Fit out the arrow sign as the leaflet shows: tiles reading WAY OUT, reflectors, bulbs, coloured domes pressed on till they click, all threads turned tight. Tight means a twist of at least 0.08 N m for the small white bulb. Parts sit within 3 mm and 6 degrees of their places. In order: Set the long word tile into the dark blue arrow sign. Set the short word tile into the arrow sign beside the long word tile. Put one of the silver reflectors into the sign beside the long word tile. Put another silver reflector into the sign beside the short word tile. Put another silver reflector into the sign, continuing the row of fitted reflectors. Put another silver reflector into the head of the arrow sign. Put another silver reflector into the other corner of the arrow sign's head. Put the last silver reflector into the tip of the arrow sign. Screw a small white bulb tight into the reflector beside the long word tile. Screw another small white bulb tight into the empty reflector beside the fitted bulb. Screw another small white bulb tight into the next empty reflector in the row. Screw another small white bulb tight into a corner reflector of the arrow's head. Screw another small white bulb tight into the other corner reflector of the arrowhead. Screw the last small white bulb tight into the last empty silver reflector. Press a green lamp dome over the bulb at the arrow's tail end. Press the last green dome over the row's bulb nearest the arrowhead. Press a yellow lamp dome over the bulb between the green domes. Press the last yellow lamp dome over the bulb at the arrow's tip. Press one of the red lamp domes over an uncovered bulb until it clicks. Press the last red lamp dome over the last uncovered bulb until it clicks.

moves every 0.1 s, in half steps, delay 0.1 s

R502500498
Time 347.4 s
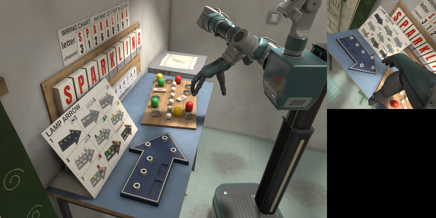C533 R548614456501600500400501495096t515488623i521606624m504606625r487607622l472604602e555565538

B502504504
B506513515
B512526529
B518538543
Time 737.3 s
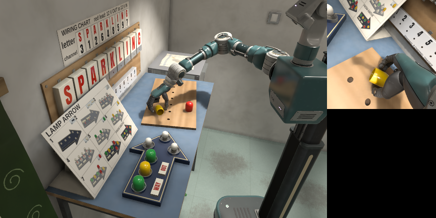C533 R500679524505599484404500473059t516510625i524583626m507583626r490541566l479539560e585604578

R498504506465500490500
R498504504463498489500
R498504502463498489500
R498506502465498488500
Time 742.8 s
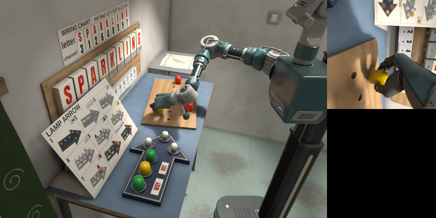C533 R501676522484571569403500477034t513521624i523570626m505570626r490543556l478542551e564605559

R498512498t503533489i498481494m500482493
Rt501512498i499494499m500494498
R498504498t500499500i500501500m500501500
Ri500502500
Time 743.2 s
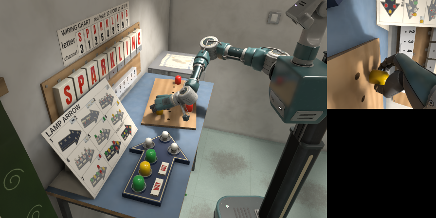C533 R501678522484571569403500477035t513520624i523570626m505570626r490543556l478542551e564606559

Rt500499500i500502500m500502500
Rt500499500i500502500m500502500
Rt501496500i500505500m500505500r500499502l500499501
Rt501492499i500509499m500509499r500497503
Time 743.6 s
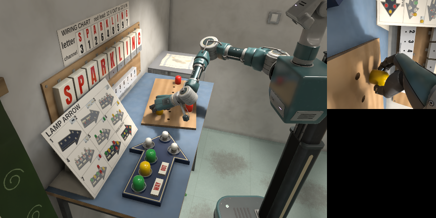C533 R501679522484571569403500477040t513518624i523573626m505573626r490543556l478542551e564606559

Rt501492500i500508500m501509500r500499506l500499504
Rt501496500i500505500m501506500r500499504l501499503
Rm501502500l501499506
Rr500500502
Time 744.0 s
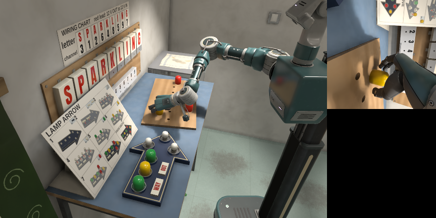C533 R501679522484571569403500477058t514510624i523582626m506583626r490540561l478540554e564606559

Rr500500502l500499504
Rr500500502l500500502
Rr500500502
Rr500500502
Rr500500502
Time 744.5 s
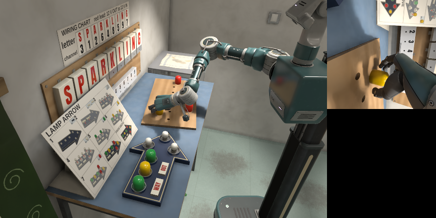C533 R501679522484571569403500477058t515510624i523583626m506583626r490540565l478539559e564606559

hold
R498502498498500500500
R498500500486496495500e524488530
R500498504474490492500
R500494506467488490500
R500496504467488490500
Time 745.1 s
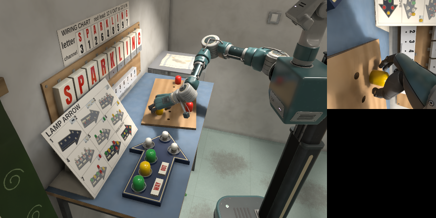C533 R501679522484577561403501474058t515510624i523583626m506583626r490540566l478539559e567604563

R498496504467488490500
R498496504467488488500e549488543
R498496506465488486500
R498498504465488486500
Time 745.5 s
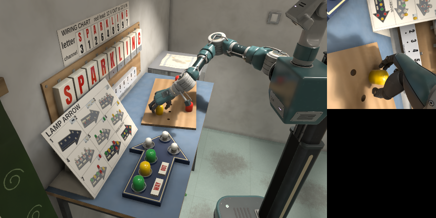C533 R502678522486591539406501466058t515510624i523583626m506583626r490540566l478539559e576603572

R496500506467488486500
R496498506467488486500
R496498506467488486500
R496498504471490486500
